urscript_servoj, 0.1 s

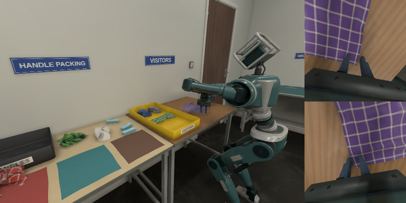R joints 71 42 -77 104 -99 87 -48, 445 -146 794, 0 13 -99, 95 31 4, 23. L joints 98 26 -111 114 -91 64 14, 378 41 794, 3 -12 -99, -96 -30 1, 29. Torso joints 287. Base. Camera -278 1157 1287, 75 -58 -30, -62 -79 -2
servoj([1.2392, 0.7397, -1.3474, 1.8229, -1.7358, 1.5129, -0.8344]) # right
rq_move(202) # right
servoj([1.7146, 0.4589, -1.9339, 1.9856, -1.5892, 1.1206, 0.2404]) # left
rq_move(187) # left
set_torso([0.287])
set_base([0.000, 0.000, 0.0000])

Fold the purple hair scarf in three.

servoj([1.2413, 0.7247, -1.3486, 1.7968, -1.7372, 1.5112, -0.8456]) # right
rq_move(225) # right
servoj([1.7077, 0.4615, -1.9375, 1.9699, -1.5910, 1.1172, 0.2230]) # left
rq_move(224) # left
set_base([0.000, 0.000, 0.0001])
